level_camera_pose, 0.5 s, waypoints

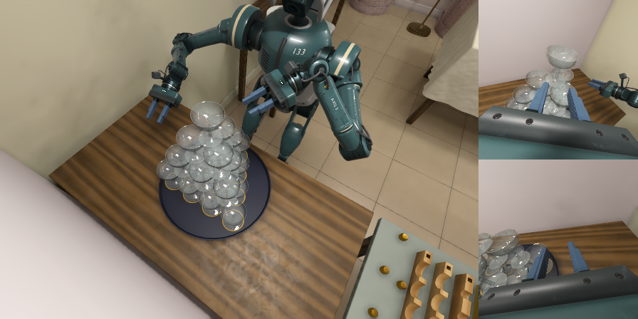R -298 702 597, -39 37 -84, -91 0 42, 38. L 48 508 484, -86 37 -35, -37 0 93, 37. Base. Camera 937, 3 86 51, 100 -3 0
R426675399461537416409500542038 L512627371414537465463500593037 B500500500

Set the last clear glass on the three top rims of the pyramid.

done
